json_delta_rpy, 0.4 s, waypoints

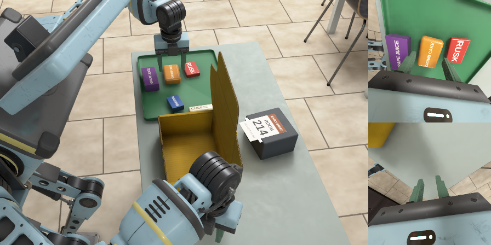R 583 -265 131, 1 0 -100, 96 -29 1, 30. L 425 391 52, -1 -1 -100, 97 23 -1, 66. Base. Camera 565 -680 916, -6 68 -73, 100 9 0

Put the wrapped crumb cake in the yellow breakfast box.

{"right": {"position": {"x": 0.2, "y": -0.2, "z": -0.1}}, "left": {"position": {"x": -0.8, "y": 2.9, "z": -32.2}, "rotation": {"roll": 0.0, "pitch": -0.5, "yaw": 0.2}}, "base": {"forward": -0.1, "left": 0.0, "turn_left": 0.0}}
